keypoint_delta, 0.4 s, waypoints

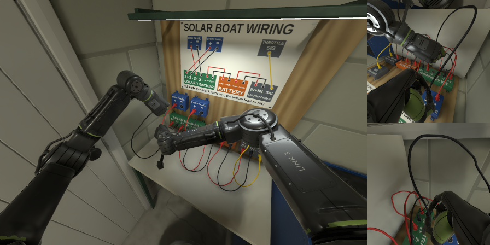R -80 478 476, 38 61 70, -88 1 48, 2, tips 18 34 106, 19 58 108, 7 45 63, -10 43 56, -22 42 51. L -117 322 520, 2 45 89, -60 -71 37, 3, tips 18 -34 106, 18 -59 108, 6 -44 64, -10 -43 57, -22 -42 52. Base. Head -2 39. Camera 639, 0 63 77, 100 0 0

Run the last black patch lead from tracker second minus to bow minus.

R533535555495500501503500497t501508496i501492495m500500501r500500500l500500500 L540530533504503497498496501t500494497i501507496m500500500r500500499l500500500 E500500
